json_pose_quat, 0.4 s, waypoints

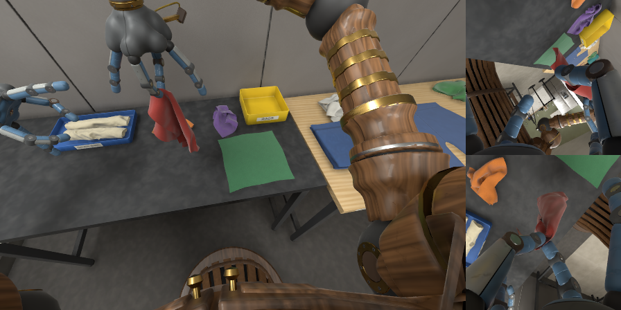R 565 112 358, 0 0 -100, -98 21 0, 0, tips 0 -9 179, 116 0 177, -1 10 179, -119 0 176. L 562 405 268, 0 -78 -62, 100 0 0, 56, tips 0 38 179, 146 0 157, 0 -38 179, -146 0 158. Base. Head -10 54. Camera 108 -9 648, 58 -10 -81, -17 -99 0
{"right": {"position": [0.565, 0.112, 0.358], "rotation": [0.001, -0.629, 0.777, 0.000], "gripper": 0.000, "thumb": [0.000, -0.009, 0.179], "index": [0.116, 0.000, 0.177], "middle": [-0.001, 0.010, 0.179], "ring": [-0.119, 0.000, 0.176]}, "left": {"position": [0.562, 0.405, 0.268], "rotation": [0.307, 0.636, 0.636, -0.309], "gripper": 0.056, "thumb": [0.000, 0.038, 0.179], "index": [0.146, 0.000, 0.157], "middle": [0.000, -0.038, 0.179], "ring": [-0.146, 0.000, 0.158]}, "base": [0.000, 0.000, 0.000], "head": [-0.172, 0.942]}

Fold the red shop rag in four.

{"right": {"position": [0.564, 0.093, 0.360], "rotation": [-0.001, -0.727, 0.687, -0.001], "thumb": [0.000, 0.003, 0.172], "middle": [0.000, -0.007, 0.169], "ring": [-0.118, 0.000, 0.176]}, "left": {"position": [0.563, 0.364, 0.277], "rotation": [0.345, 0.618, 0.617, -0.346], "ring": [-0.146, 0.000, 0.157]}}
